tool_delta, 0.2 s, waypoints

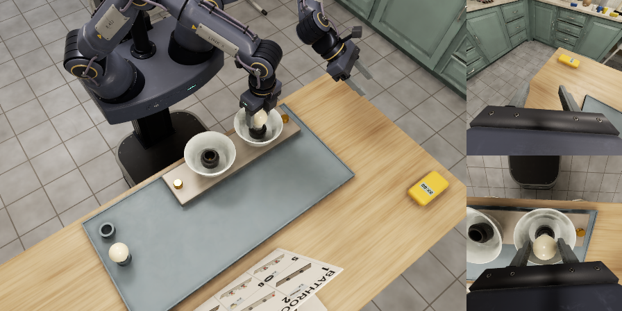R 81 869 647, 0 100 0, 73 0 68, 55. L 388 828 740, 74 56 -37, -44 0 -90, 60. Base. Camera 1006, 1 86 51, 100 -1 0

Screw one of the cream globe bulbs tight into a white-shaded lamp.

R500499500500500443500 L500500500 B500500500
